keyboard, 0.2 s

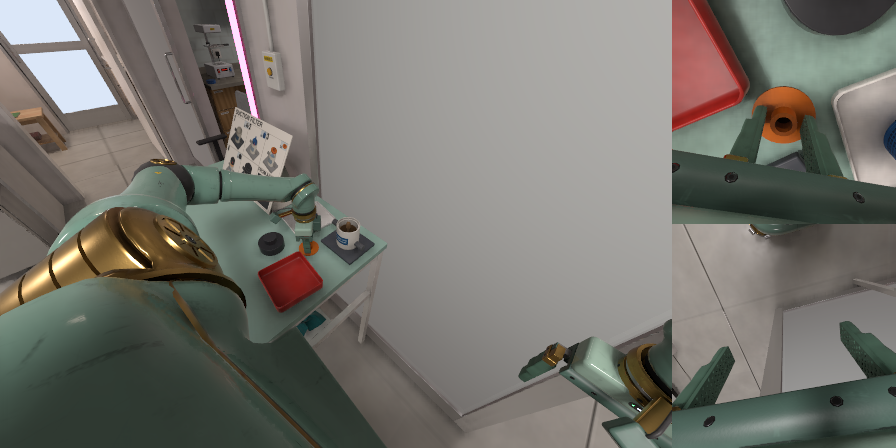R 336 413 59, 0 100 0, -66 0 75, 110. L -90 561 502, 0 100 0, 1 0 100, 36. Base. Head 49 43. Camera 579, 0 68 73, 100 0 0

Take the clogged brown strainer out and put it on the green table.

L> r20
